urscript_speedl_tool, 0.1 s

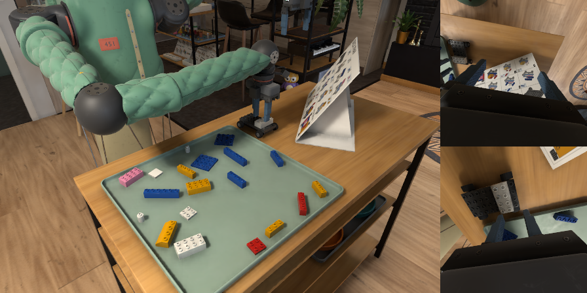R 127 472 900, 1 100 0, 62 0 -78, 41. L 283 258 1203, 0 100 0, 82 0 57, 110. Base. Camera 558, -2 55 83, 100 3 0

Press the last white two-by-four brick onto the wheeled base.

speedl(in_tool([-0.209, 0.118, 0.003, 0.00, 0.02, 0.13]), a=5) # right
rq_move(154) # right
speedl(in_tool([-0.002, -0.006, -0.002, 0.00, 0.00, 0.00]), a=5) # left
rq_move(0) # left
set_base([0.000, 0.000, 0.00])
